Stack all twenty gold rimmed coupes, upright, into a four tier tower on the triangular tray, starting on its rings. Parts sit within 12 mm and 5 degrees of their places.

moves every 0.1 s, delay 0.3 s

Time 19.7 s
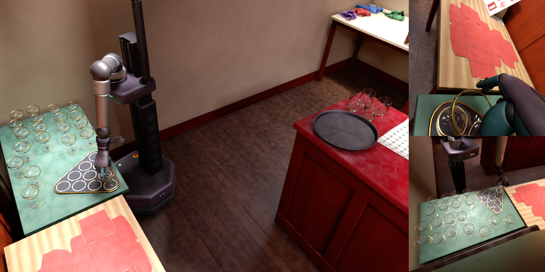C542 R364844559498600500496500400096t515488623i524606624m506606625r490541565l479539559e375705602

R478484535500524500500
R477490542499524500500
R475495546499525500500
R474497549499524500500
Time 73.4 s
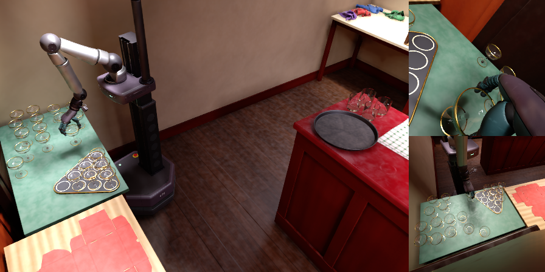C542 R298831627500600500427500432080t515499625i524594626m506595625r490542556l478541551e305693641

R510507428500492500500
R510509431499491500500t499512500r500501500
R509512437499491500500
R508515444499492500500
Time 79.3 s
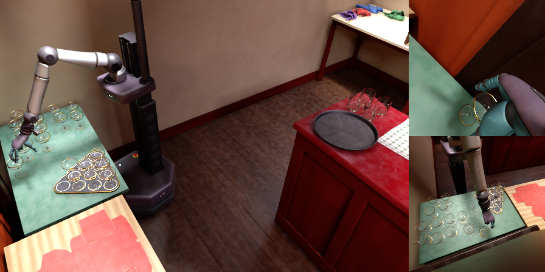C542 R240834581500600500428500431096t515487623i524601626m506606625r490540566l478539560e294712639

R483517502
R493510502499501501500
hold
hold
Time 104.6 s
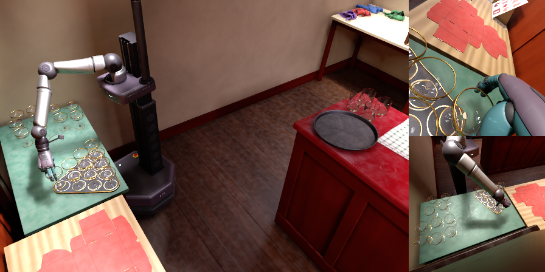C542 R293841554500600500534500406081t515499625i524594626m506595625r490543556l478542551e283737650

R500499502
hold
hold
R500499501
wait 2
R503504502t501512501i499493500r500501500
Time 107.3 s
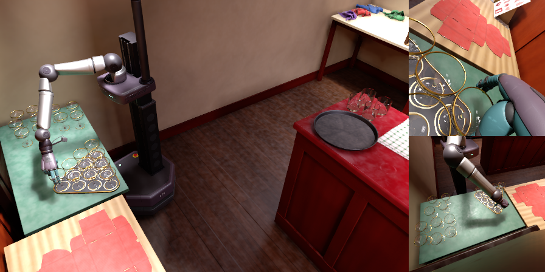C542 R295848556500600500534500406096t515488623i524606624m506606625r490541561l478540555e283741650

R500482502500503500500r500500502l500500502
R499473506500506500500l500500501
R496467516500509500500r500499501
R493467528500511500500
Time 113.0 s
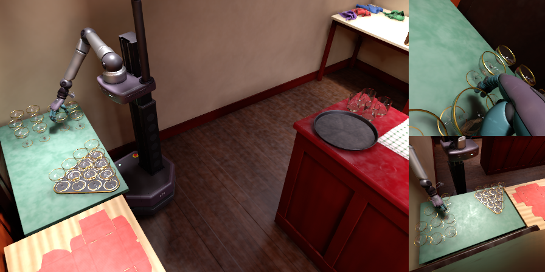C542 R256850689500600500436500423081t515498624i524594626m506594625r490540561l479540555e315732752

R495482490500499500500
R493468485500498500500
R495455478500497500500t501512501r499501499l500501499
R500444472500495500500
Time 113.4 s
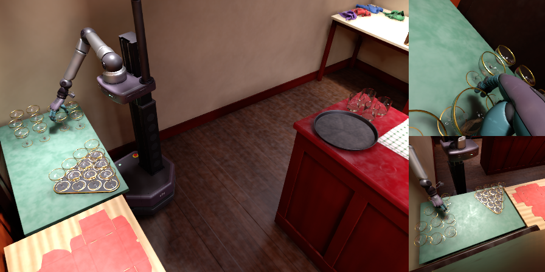C542 R256849688500600500436500423081t515498624i524594626m506594625r491541558l479540553e314730751

R507439466500495500500
R514438462500495500500i500492500r500502499
R523444459500495500500
R531452457500495500500
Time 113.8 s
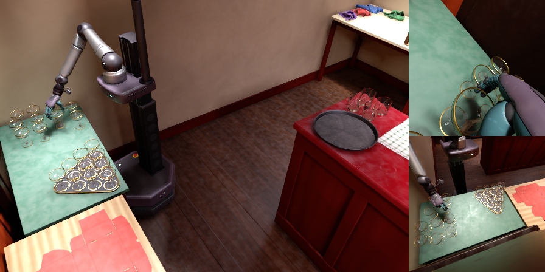C542 R254834681500600500439500421081t515498624i524594626m506594625r490541556l478541551e312716746

R539461455500495500500
R545471454500495500500
R550480452500495500500
R554488451500495500500
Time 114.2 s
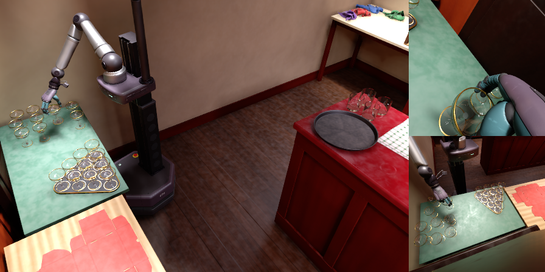C542 R261816668500600500444500417081t515498624i524594625m506594625r490543556l478541551e314697736

R555494450500495499500
R555499449500495499500
R554502448500495500500
R553504448500495500500
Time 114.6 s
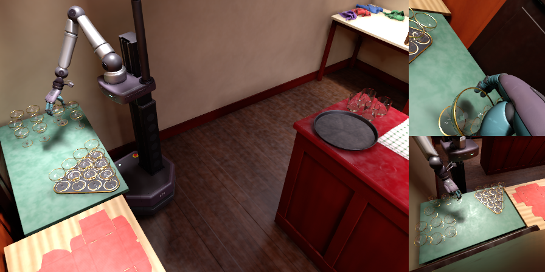C542 R278810652499600500448500414081t515498624i524594625m506594625r490543556l478541551e311684720

R552505447500495500500
R550505446500495500500e487498425
R550505445500495500500
R549504444500495500500
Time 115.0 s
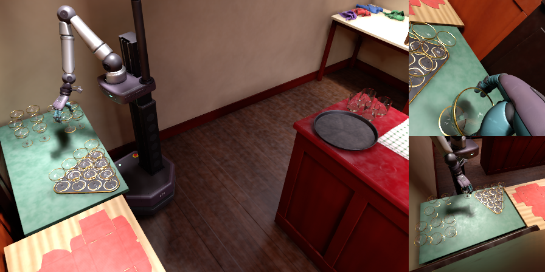C542 R295811635500600500453500412081t515498624i524594625m506594625r490543556l478541551e306679695

R548503443500494500500
R548502443500494500500
R547501442500495500500
R547500442499495500500e524505436
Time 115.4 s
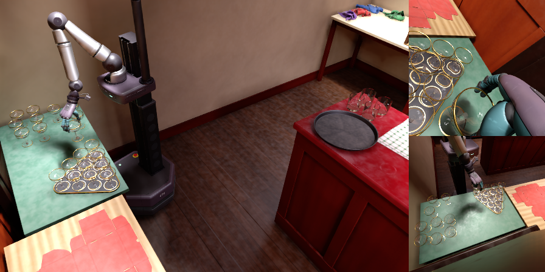C542 R311813617500600500458500409081t515498624i524594625m506594625r490543556l478541551e304680670

R546500441499495500500e527505442
R546500442499495500500e529506447
R545500444500495500500e532506451
R543500446500495500500
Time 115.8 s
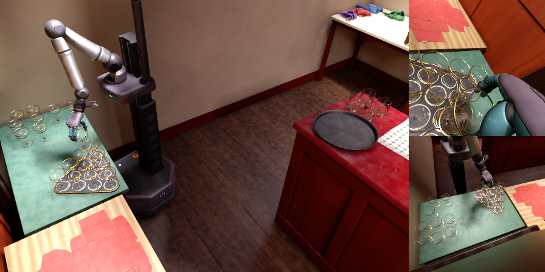C542 R324813600500600500463500407081t515498624i524594625m506594625r490543556l478541551e310680653

R540500449500495500500
R536500454499495500500
R531501461499495500500
R525502469
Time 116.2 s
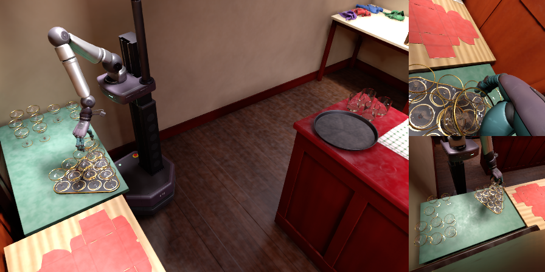C542 R341814579500600501469501405081t515498624i524594625m506594625r490543556l478541551e322683633

R517501479t502511501m499495500
R509500489500499500500
hold
hold
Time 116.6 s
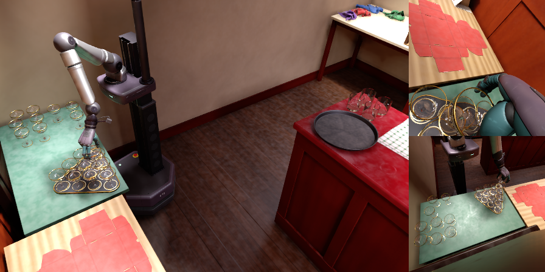C542 R351815566500600500474500404081t515498624i524594625m506594625r490543556l478541551e330685625

hold
R500499501
Rt499512501m500496500
R501502502
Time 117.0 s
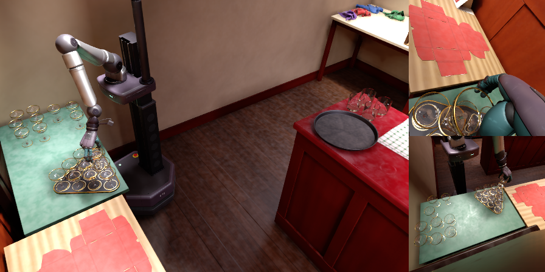C542 R352815564500600500474500403081t517498624i524594625m506594626r490543556l478541551e331685624

R501507503500500501500
R502511504
R502512504500500502500
R502511503
R501509503
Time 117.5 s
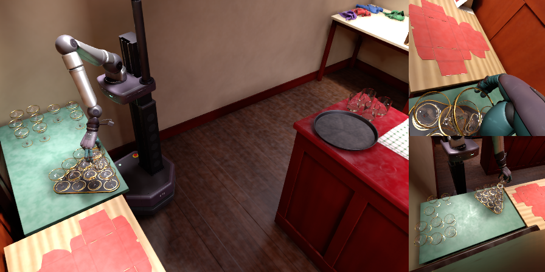C542 R353817564500600501474501403081t516498624i524594625m506594626r490543556l478541551e331686623

R501506502e494509496
Re494507498
R500501501
hold
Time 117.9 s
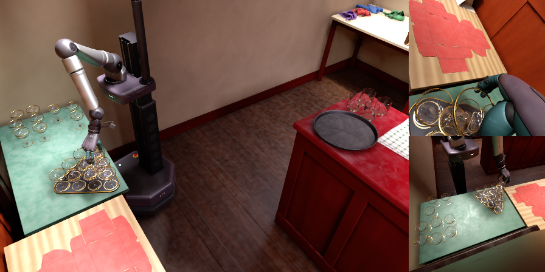C542 R353821565498600501474500403081t515498624i524594625m506594626r490543556l478541551e330690620

hold
hold
Rt500506501i500496501m500498500
R500500502t500499500i500499500m500499500
Rt500498500i500502500m500502500
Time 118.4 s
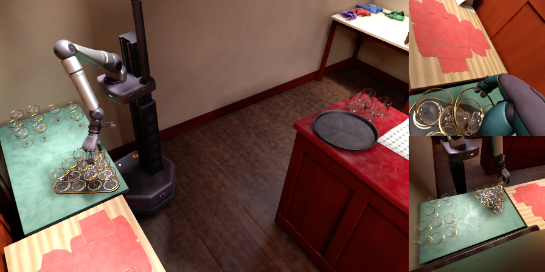C542 R353821564498600500474500403083t515496624i524595625m506594625r490543556l478541551e329691620

Rt500496500i500504500m500504500
Rt500491499i500512499m500511500r500499502l500499502
Ri500509499m500511500r500497503l500499504
Rt500496499i500505499m500507500r500499505l500499503
Rr500499503l501499505
Rr500500502
Rr500500502l501499504
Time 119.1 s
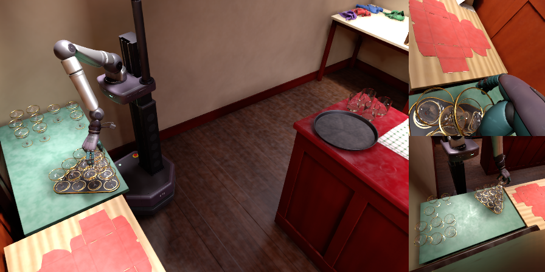C542 R353821565498600501474500403096t515488623i524606624m506605626r490541558l478540554e329691620

R499499503r500500502l500500502
Rr500500502
Rr500500502
R500499502r500500502
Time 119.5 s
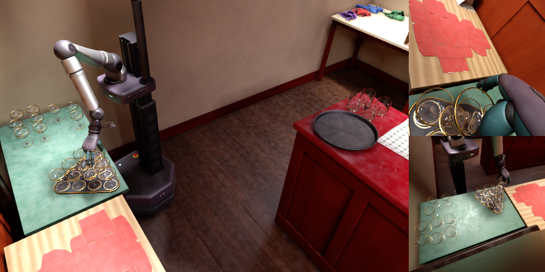C542 R353821565498600501474500403096t515487623i524606624m506606626r490541562l479539559e329691620

Rr500500502
hold
Rr500499501
R500496502
R499492501
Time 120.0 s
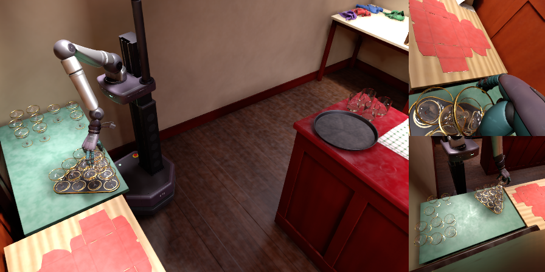C542 R353821565498600501474500403096t515487623i524606624m506606626r490540566l478539559e328691620

R495483503500502500500
R489471507499505500500
R482465514499508500500
R474467523499510500500
R467476533500511500500
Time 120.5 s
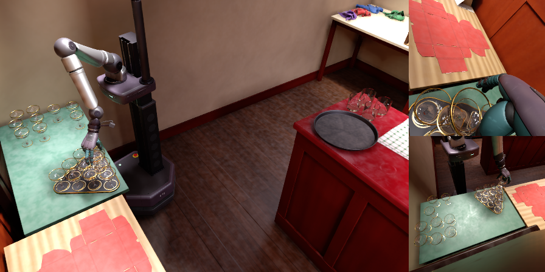C542 R351817565498600501472500404096t515487623i524606624m506606626r490540566l478539559e330686623

R461488541500511500500
R457498548500511500500
R455505553500512500500
R455510557500512500500e465504530
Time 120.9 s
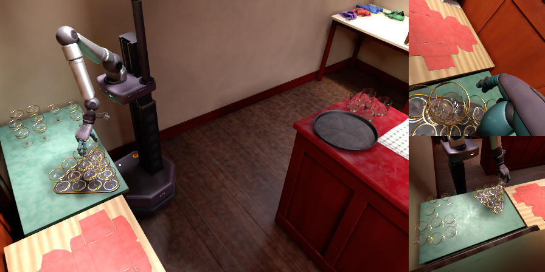C542 R342808574498600500461499408096t515487623i524606624m506606626r490540566l478539559e330677634

R456514559500512500500
R458516560500512499500
R459517560500512499500
R461517561500512500500
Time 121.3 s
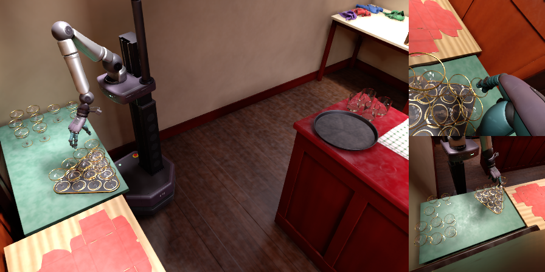C542 R327810592498600500449499414096t515487623i524606624m506606626r490540566l478539559e320677644

R462518562500511500500e462518541
R464517563500511500500e464518546
R465517565500512500500
R467516566500512500500
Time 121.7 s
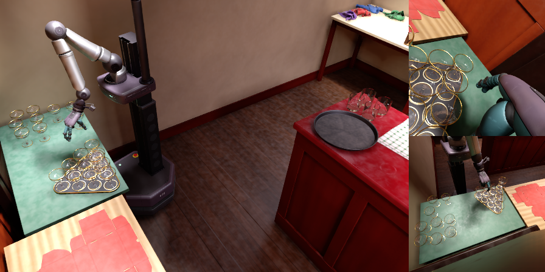C542 R313816611499600500438499421096t515487623i524606624m506606626r490540566l478539559e307682655

R469515567500512500500
R471514567500512500500
R473513568500512500500
R474513569500512500500e496511565
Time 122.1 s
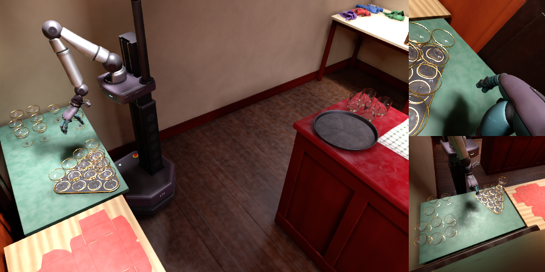C542 R301822632499600500428499430096t515487623i524606624m506606626r490540566l478539559e297687672

R476513570500512500500
R478513570500512500500
R480514570500512500500
R481516568500512500500
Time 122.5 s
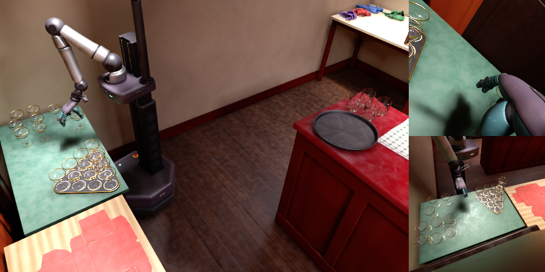C542 R292826654499600500420499441096t515487623i524606624m506606626r490540566l478539559e295691693

R483519565500512500500
R485523560500511500500
R488527554500511500500
R490528544500510500500
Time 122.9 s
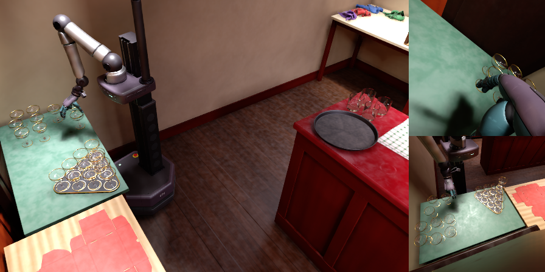C542 R286831674500600500413499451096t515487623i524606624m506606626r490540566l478539559e297694707

R493526531500508500500
R496519518500506500500
R499511508
hold
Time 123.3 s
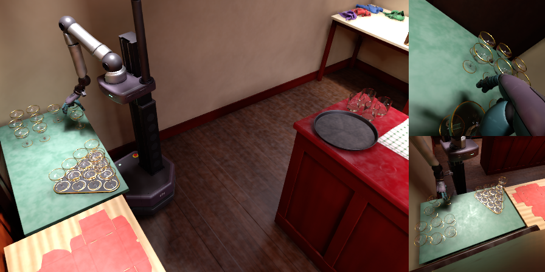C542 R282840692500600499407500463096t515487623i524606624m506606626r490540566l478539559e299703722

R501501501
hold
hold
hold
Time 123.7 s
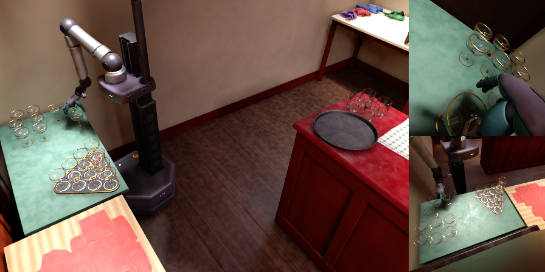C542 R281843695500600499406500465096t515487623i524606624m506606626r490540566l478539559e298706724

hold
R501500498
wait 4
R502511500t500511502i500485502m500489500e496512504
R502521500501500500500t500512501m500488499e492523505
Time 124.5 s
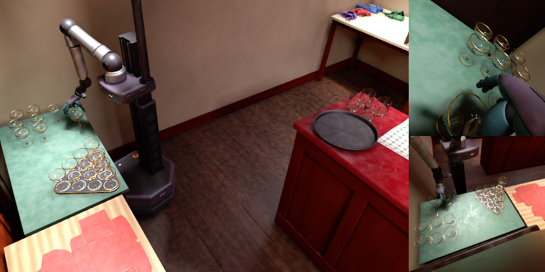C542 R281843694500600499406500465096t515487623i524606624m506606626r490540566l478539559e297706724

R502521500t500512501i500494501m500489500e492523504
R501513500t500501500i500503500m500495500e495514502
R501506500t500500501i499499500m500499500e497506500
Rt500505502i499495500m500497500r500501498l501500498
Rt500510502i499493500m500495500r500500497
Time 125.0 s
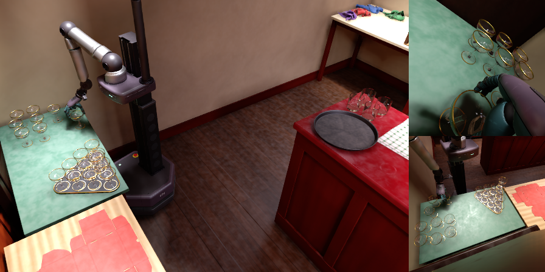C542 R281849694500600500406500465083t515497624i524596626m506595625r490540566l478539559e295712725

Ri500495500r500500497l501500497
Rt501510501i500494500m500494500r500500497
Rr500500497l500500498
Ri499494501r500500497l500500498
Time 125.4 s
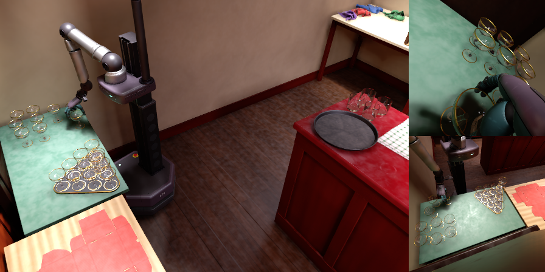C542 R281850694500600500406500465082t515498625i524594625m506594625r490540564l479539558e295713725

Rr500500497l500500498
R501497499
R502491497500499500500r500501497l500501498
R504482491500498500500
R507470482500495500500
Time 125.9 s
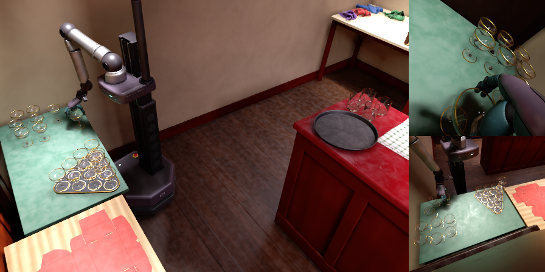C542 R282850694500600500406500465081t515498625i524594626m506594625r490540559l479540554e295713725

R511463469500493500500t499510501r499501499l500501499
R516460456500490500500
R520463445500489500500
R522468439500489500500r500502499l500501499
